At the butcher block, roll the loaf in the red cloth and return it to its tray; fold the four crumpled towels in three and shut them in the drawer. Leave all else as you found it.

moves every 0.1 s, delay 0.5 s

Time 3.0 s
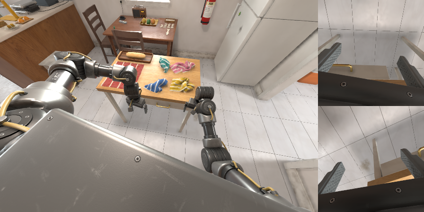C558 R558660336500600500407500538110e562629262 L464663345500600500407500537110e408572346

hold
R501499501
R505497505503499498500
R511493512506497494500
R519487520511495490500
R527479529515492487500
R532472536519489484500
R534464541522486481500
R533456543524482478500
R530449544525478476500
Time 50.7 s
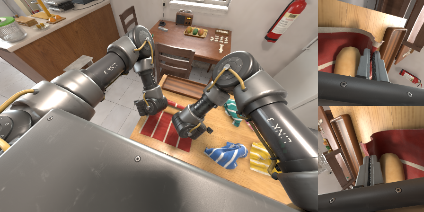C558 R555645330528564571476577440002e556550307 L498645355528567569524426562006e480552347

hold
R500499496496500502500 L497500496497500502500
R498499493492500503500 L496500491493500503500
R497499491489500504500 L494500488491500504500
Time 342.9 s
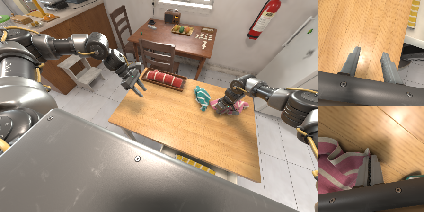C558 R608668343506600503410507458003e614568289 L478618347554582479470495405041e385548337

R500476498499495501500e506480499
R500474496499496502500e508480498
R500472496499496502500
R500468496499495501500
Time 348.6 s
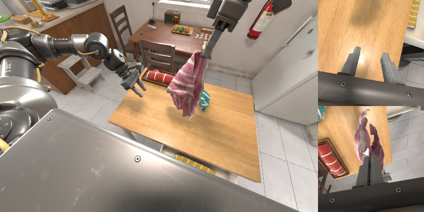C558 R536549329481598493461486409003e583481276 L478619347554582479470495405041e385548337

hold
hold
hold
hold
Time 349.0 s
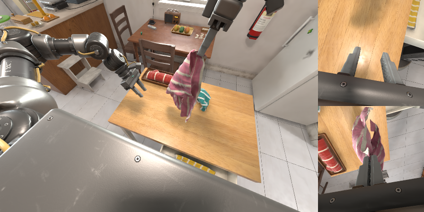C558 R533549329478597494464486408003e582482277 L478618347553582479470495405041e385548337

hold
hold
hold
hold
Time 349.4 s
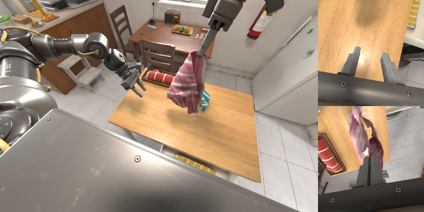C558 R533549329478597494464486408003e583482277 L478619347554582479470495405041e385548337

hold
hold
hold
hold
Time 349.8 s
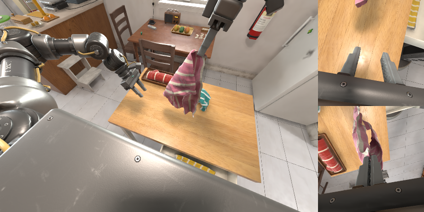C558 R533549329478597494464486408003e582482277 L478619347554582479470495405041e385548337

hold
hold
hold
hold
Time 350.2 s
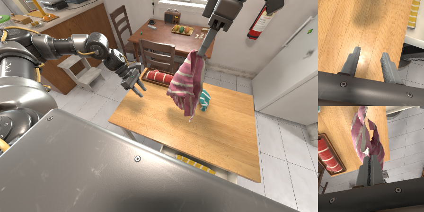C558 R533549329478597494464486408003e582482277 L478619347554582479470495405041e385548337

hold
hold
hold
hold
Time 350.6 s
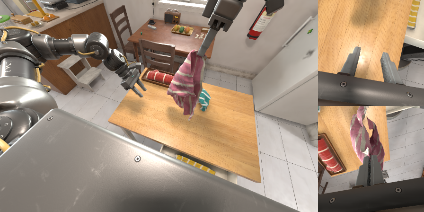C558 R533549329478597494464486408003e583482277 L478619347554582479470495405041e385548337

hold
hold
hold
hold
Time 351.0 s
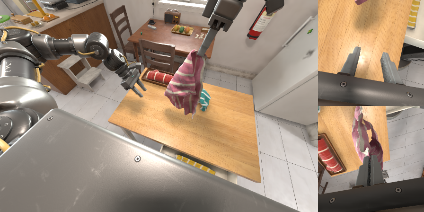C558 R533549329478597494464486408003e583482277 L478619347554582479470495405041e385548337

hold
hold
hold
hold
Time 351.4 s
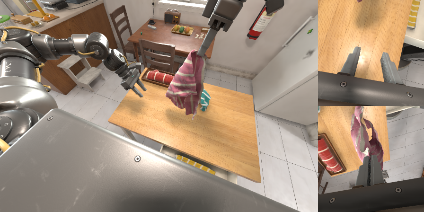C558 R533549329478597494464486408003e583482277 L478619347554582479470495405041e385548337

hold
hold
hold
hold
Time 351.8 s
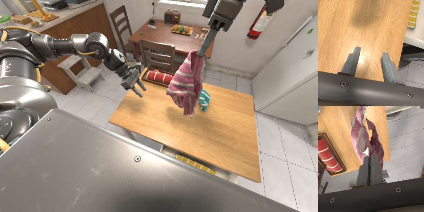C558 R533549329478597494464486408003e583482277 L478619347554582479470495405041e385548337

hold
hold
hold
hold
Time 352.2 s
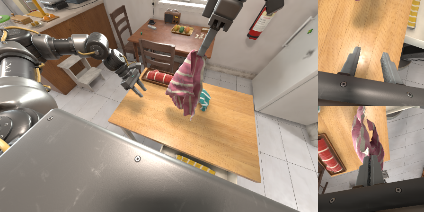C558 R533549329478597494464486408003e583482277 L478619347554582479470495405041e385548337

hold
hold
hold
hold
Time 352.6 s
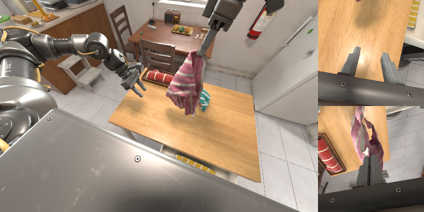C558 R533549329478597494464486408003e583482277 L478619347554582479470495405041e385548337

hold
hold
hold
hold
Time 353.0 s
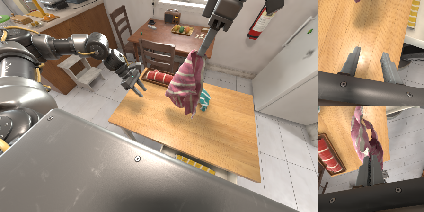C558 R533549329478597494464486408003e583482277 L478619347554582479470495405041e385548337

hold
hold
hold
hold
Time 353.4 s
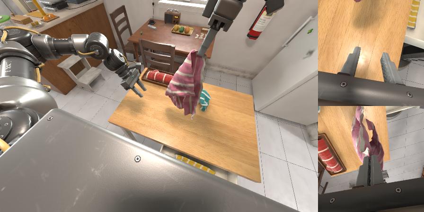C558 R533549329478597494464486408003e583482277 L478619347554582479470495405041e385548337

hold
hold
hold
hold
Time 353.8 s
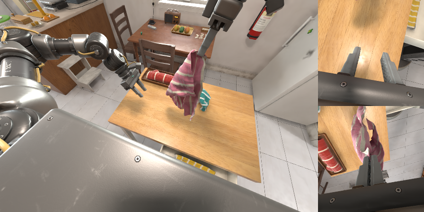C558 R533549329478597494464486408003e583482277 L478619347554582479470495405041e385548337

hold
hold
hold
hold
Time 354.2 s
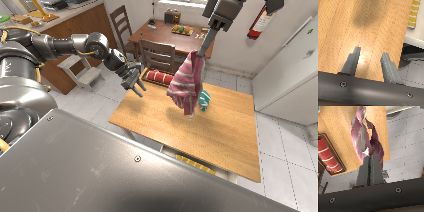C558 R533549329478597494464486408003e583482277 L478619347554582479470495405041e385548337

hold
hold
hold
R502501503500504499500 L501498500500498499500
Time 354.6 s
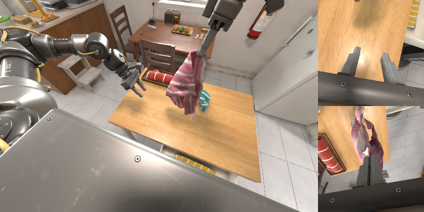C558 R533549329478597494464486408003e583482277 L478619347554582479470495405041e385548337

R504502507499509499500 L501496500500496498500
R505504509499512499500 L501495501500495497500
R504504509499513499500 L501495501500495497500
R505504509500513499500 L502495501501495497500
R505504509500514499500 L503494501501495497497
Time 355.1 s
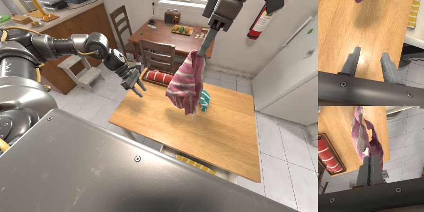C558 R533549329478597494464486408003e583482277 L478619347554582479470495405041e385548337

R505504509500514500500 L504494501501495497500
R505505509499513500500 L504495501500494496500
R506505510499513499500 L504495502500494496500
R505505510499513499500 L503496502500495497500
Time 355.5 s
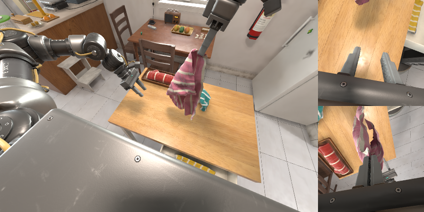C558 R535550332479598495452486414003e582484278 L479617347557580482475496403041e383548335

R505505509500513499500 L503495502500495497500
R505505509500513499500e499503503 L504495501500495497500
R506505509499514499500e497500501 L505495501500495497500
R506505510499513499500e496499500 L505495501501495497500
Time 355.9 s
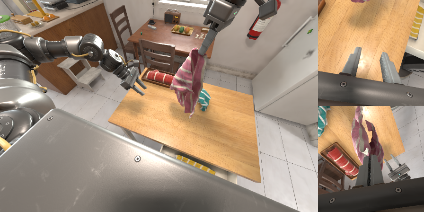C558 R537552336479598499437486424003e583486280 L480615347562578487482498402038e380549334

R505506510499513499500e498502502 L505496502501495497500
R505506510500513499500e498504504 L505495502501494497500
R505506510500513499500 L505496502500495497500
R506506510500513499500 L506496502500495497500
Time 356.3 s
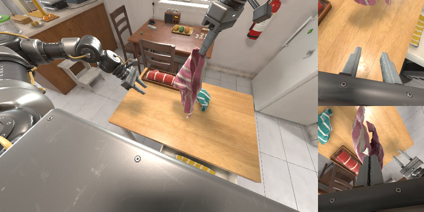C558 R539554340480598501425486436002e583488282 L481613348566575491489498401038e379549332

R506506510500513500500 L506496502500495496500
R506507511500513500500 L506496502500495497500
R507508512500514499500 L506496502500494497500
R507509513500514499500 L506495502501495497500
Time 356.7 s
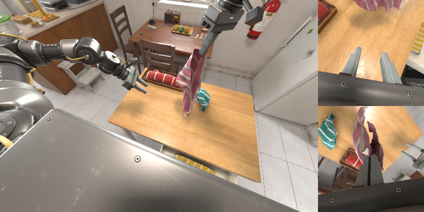C558 R541556344482598503414486450002e582489283 L483612349569573497496500400038e378550331

R508510514500513499500 L506496502501495496500
R508510514500513500500 L506496502500495497500
R508510514500513499500 L507496502500494497500
R508510514500513499500 L507496502500495497500
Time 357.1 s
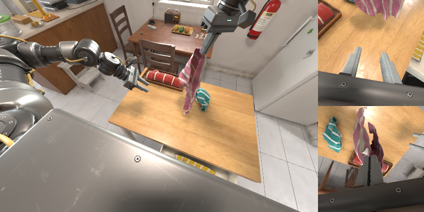C558 R543559348483598506407486465002e582491285 L485610350572569501502500400038e377551330

R508511514500513499500 L507497502501494497500
R507510514500513500500 L508496502501494496500
R507510513500513500500 L509496501501494496500
R507509512500513499500 L511496502501494496500
